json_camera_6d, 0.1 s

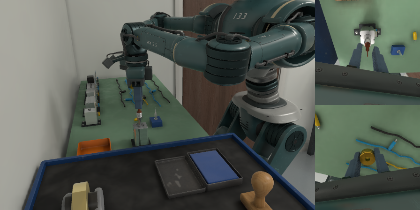R -109 -84 1103, 2 92 38, -74 -24 63, 31. L -58 -6 770, 3 93 37, 2 -37 93, 24. Base. Camera 424, -3 -93 -37
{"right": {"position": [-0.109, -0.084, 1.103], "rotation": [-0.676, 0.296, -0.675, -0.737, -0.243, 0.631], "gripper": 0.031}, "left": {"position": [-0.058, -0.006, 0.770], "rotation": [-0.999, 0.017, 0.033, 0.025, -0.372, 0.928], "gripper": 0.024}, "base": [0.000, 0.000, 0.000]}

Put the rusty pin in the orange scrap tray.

{"right": {"position": [-0.109, -0.085, 1.103], "rotation": [-0.676, 0.296, -0.675, -0.737, -0.243, 0.631], "gripper": 0.000}, "left": {"position": [-0.058, 0.005, 0.775], "rotation": [-0.999, 0.015, 0.033, 0.025, -0.373, 0.928], "gripper": 0.024}, "base": [0.000, 0.000, 0.000]}
